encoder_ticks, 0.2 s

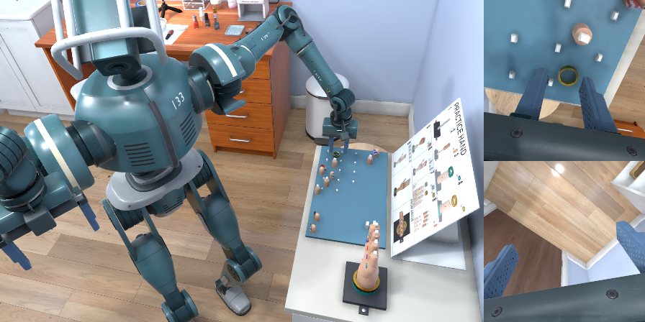R joints -5 125 38 117 -45 97 -136, 306 -282 490, 0 0 -100, 0 100 0, 110. L joints 83 114 -127 101 -97 46 -62, 149 580 45, 0 0 -100, -78 -63 0, 36. Torso joints 405. Base. Camera 837 -217 1036, -61 36 -70, 59 80 -10
1987,3467,2485,3378,1537,3157,500,110,2990,3340,600,3197,949,2574,1342,36,405,0,0,2048

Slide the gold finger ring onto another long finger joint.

1986,3466,2484,3379,1536,3156,500,110,2982,3312,562,3186,945,2527,1373,36,406,0,0,2048
